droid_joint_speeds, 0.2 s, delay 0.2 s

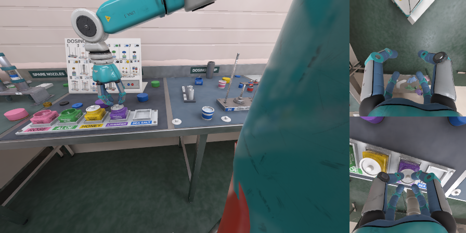R joints 78 50 -86 81 -89 72 33, 529 -259 80, 1 0 -100, -97 -22 -1, 27, tips 0 -20 122, 19 0 123, 0 20 123, -20 0 123. L joints 73 64 -76 132 -97 82 -97, 334 218 137, 1 0 -100, -100 1 -1, 59, tips 0 36 123, 36 0 123, 0 -36 123, -36 0 123. Torso joints 485. Base. Head -54 34. Camera 128 -72 274, 48 -67 -57, -81 -58 0

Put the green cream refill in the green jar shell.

[0.14, 0.09, 0.07, 0.05, 0.11, 0.17, -0.01, 0.72, 0.000, -0.006, 0.001, 0.000, 0.000, 0.000, 0.000, 0.000, 0.000, 0.000, 0.000, 0.000, 0.00, 0.00, 0.00, 0.00, 0.00, 0.00, 0.00, 0.53, 0.000, 0.000, 0.000, 0.000, 0.000, 0.000, 0.000, 0.000, 0.000, 0.000, 0.000, 0.000, 0.000, 0.000, 0.000, 0.00, 0.00, 0.00]
